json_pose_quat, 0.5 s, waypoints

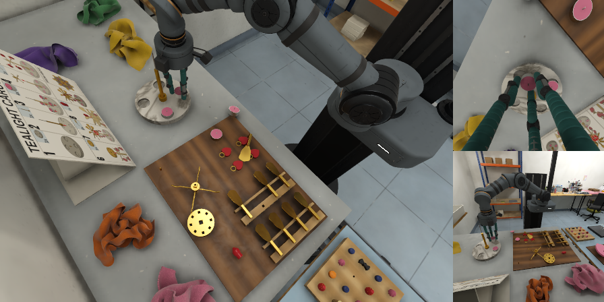R 426 -452 73, 0 -2 -100, 16 99 -2, 36. Base. Camera 703 23 700, -35 -29 -89, -75 66 8
{"arm": {"position": [0.426, -0.452, 0.073], "rotation": [0.000, 0.078, 0.997, -0.010], "gripper": 0.036}, "base": [0.000, 0.000, 0.000]}

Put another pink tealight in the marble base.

{"arm": {"position": [0.410, -0.470, 0.051], "rotation": [0.001, 0.099, 0.995, -0.013], "gripper": 0.028}}
